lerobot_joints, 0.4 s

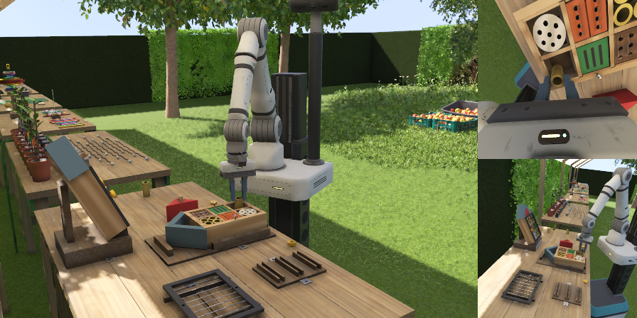R joints -15 19 133 1 28 -34, 421 98 101, 0 1 -100, 75 -66 -1, 26. Torso joints 496. Base. Camera 1599 877 594, -81 -53 -25, -54 84 -2
{"j1.pos": -15.0, "j2.pos": 18.9, "j3.pos": 132.9, "j4.pos": 0.9, "j5.pos": 28.3, "j6.pos": -34.4, "grip.pos": 24, "t1.pos": 496.1, "forward.pos": 0.0, "left.pos": 0.0, "turn_left.pos": 0.0}

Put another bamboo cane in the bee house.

{"j1.pos": -14.9, "j2.pos": 20.1, "j3.pos": 133.3, "j4.pos": 0.9, "j5.pos": 26.7, "j6.pos": -34.6, "grip.pos": 35, "t1.pos": 496.1, "forward.pos": -0.2, "left.pos": 0.0, "turn_left.pos": 0.0}
